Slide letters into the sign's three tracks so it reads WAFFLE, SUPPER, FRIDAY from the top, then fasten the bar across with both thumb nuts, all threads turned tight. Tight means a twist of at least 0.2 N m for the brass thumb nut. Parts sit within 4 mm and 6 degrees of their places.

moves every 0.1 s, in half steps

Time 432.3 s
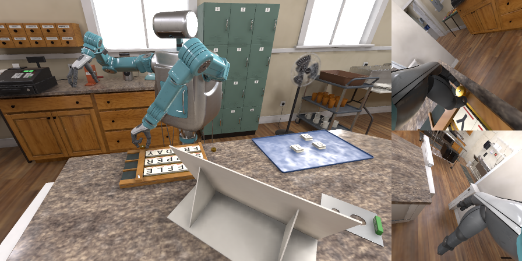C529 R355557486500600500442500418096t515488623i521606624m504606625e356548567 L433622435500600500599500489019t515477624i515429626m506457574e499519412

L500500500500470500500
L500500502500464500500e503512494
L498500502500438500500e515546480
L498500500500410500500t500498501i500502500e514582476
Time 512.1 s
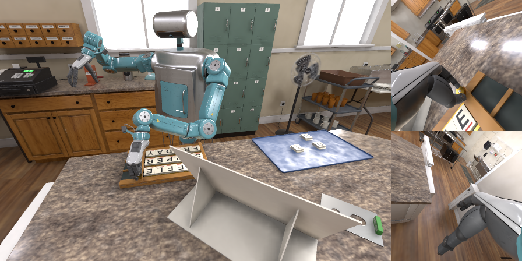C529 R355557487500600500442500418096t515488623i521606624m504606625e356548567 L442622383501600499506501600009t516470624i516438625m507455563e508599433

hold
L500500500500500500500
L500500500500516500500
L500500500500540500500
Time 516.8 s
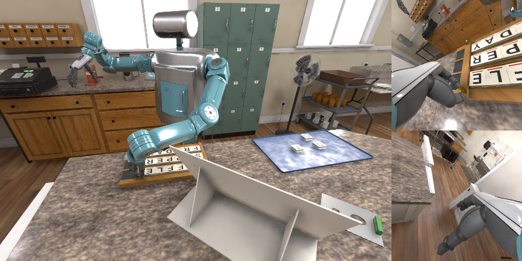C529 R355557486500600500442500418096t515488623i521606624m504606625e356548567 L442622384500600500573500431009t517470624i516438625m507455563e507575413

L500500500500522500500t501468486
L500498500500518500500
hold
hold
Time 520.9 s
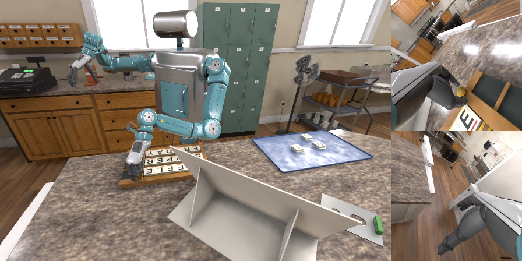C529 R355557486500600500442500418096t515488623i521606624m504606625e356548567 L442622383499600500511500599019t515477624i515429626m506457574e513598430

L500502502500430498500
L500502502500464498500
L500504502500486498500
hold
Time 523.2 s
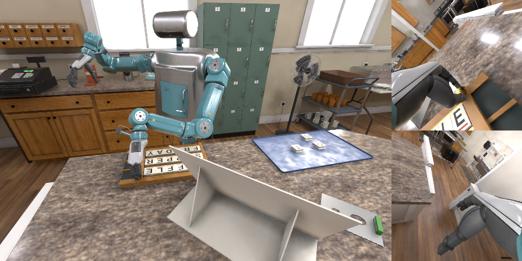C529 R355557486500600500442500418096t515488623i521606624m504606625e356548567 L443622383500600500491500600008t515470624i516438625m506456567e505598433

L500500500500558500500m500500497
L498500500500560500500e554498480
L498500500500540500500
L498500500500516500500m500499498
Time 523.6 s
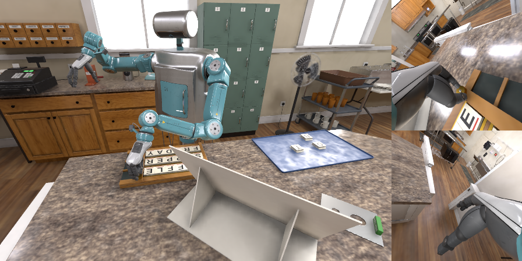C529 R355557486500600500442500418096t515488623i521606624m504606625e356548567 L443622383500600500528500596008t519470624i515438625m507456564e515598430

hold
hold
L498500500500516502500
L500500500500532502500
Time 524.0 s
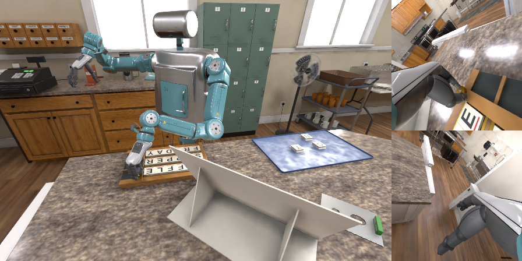C529 R355557486500600500442500418096t515488623i521606624m504606625e356548567 L443622383500600500531500595008t519470624i515438625m507455562e517598429

L500500500502540500500t499467486
L500500500502538500500
L500498502500524500500
hold
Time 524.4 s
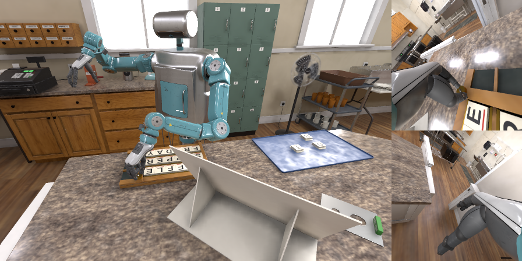C529 R355557486500600500442500418096t515488623i521606624m504606625e356548567 L443622383500600500555500583008t520469624i515438625m507455562e522597427

hold
L500500500500516500500t497468486i507533484
L500500500500534500500
L500500500502540500500
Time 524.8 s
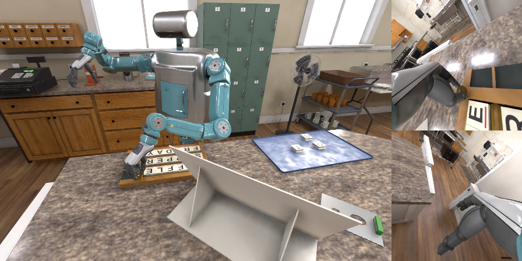C529 R355557486500600500442500418096t515488623i521606624m504606625e356548567 L443622383500600499566500575008t520469624i515437625m507455562e524596426

L500500500502538500500t496469486
L500500500500524500500
Lt494469486i507534483
hold
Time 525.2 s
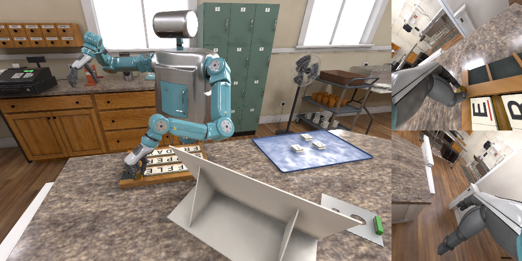C529 R355557486500600500442500418096t515488623i521606624m504606625e356548567 L443622383500600500578500563008t521469624i515438625m507455562e526594424

hold
L502500500500512500500
L502500500500522500500t493469486
L500500500500526500500
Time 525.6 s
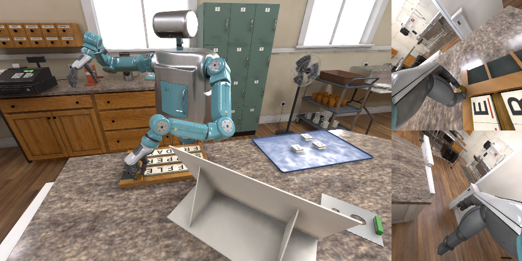C529 R355557486500600500442500418096t515488623i521606624m504606625e356548567 L443622383500600500582500557008t521469624i515437625m507455562e527594424

L500500500500524500500
L500500500502516500500
Lt491469486
L502500502500504500500
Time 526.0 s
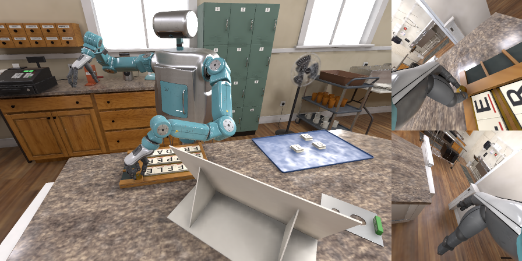C529 R355557486500600500442500418096t515488623i521606624m504606625e356548567 L443622383500600500588500548008t521469624i515437625m507455562e528592422

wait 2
L500498502t497477491i505527488
Lt497492498i502510497
L500496502t500501500i500499500
Lt499501500i500499500
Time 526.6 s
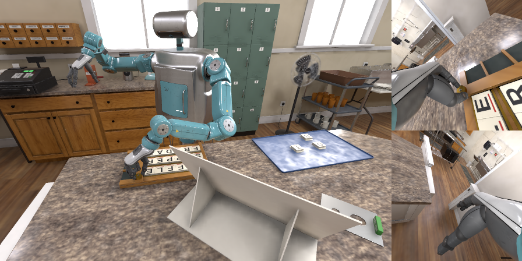C529 R355557486500600500442500418096t515488623i521606624m504606625e356548567 L443622383500600500588500547010t522470624i515436626m507455562e528592422

L500494502t499502500i500499500
L500492500t499502500i500499500
L500492500t498505500i500496500m500500502
L500492500t497506500i501495499m500501506
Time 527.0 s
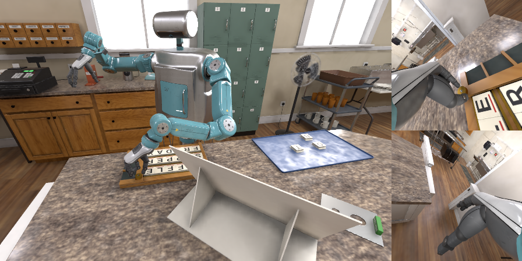C529 R355557486500600500442500418096t515488623i521606624m504606625e356548567 L443621383500600500588500547014t520473624i515433626m507455563e528592422

Lt496504500m500502507
Lt496502500i500498500m500501507
Lm500500506
hold
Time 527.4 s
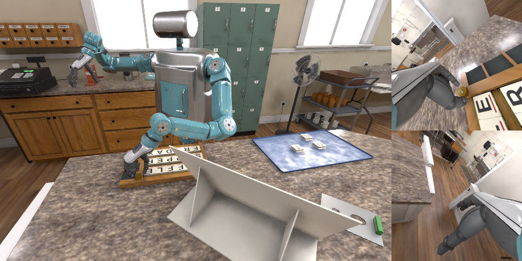C529 R355557486500600500442500418096t515488623i521606624m504606625e356548567 L443620383500600500588500547019t516477624i515428625m507457572e528592422

L500498500t499504500i500497500
L500488500t499509500i500492500
L502476500t500513500i500488500m500500501
L503458507t500510500
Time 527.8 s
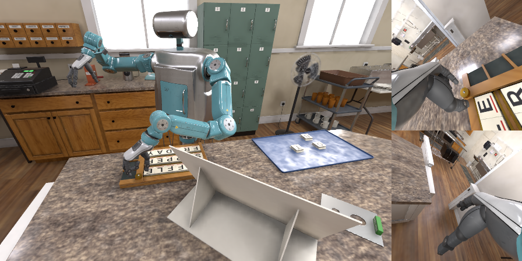C529 R355557486500600500442500418096t515488623i521606624m504606625e356548567 L443617383500600500588500547035t515487624i515419626m507457574e528591421

L504444513
L508436528
L512434540
L515432547
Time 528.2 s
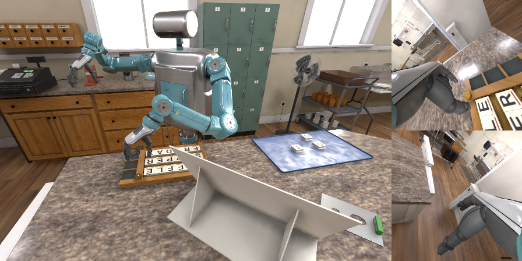C529 R355557486500600500442500418096t515488623i521606624m504606625e356548567 L445603390499600500588501547039t515491624i515416625m507457574e528588419

L515436547
L510448538
L506464525
L504482513
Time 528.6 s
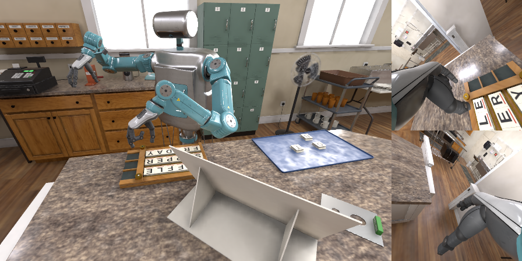C529 R355557486500600500442500418096t515488623i521606624m504606625e356548567 L447593397500600500588501547039t515491624i515416625m507457574e528586417

L501494504
hold
hold
hold
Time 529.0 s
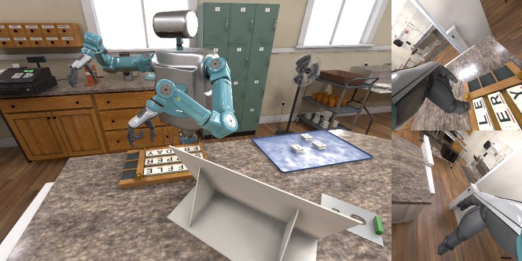C529 R355557486500600500442500418096t515488623i521606624m504606625e356548567 L447593397500600500588500547039t515491624i515416625m507457574e528585417

hold
hold
hold
hold
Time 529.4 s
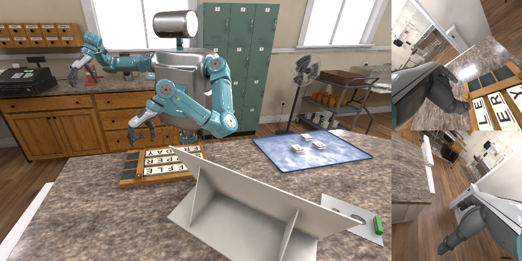C529 R355557486500600500442500418096t515488623i521606624m504606625e356548567 L447593397500600500588500547039t515491624i515416625m507457574e528585417

done
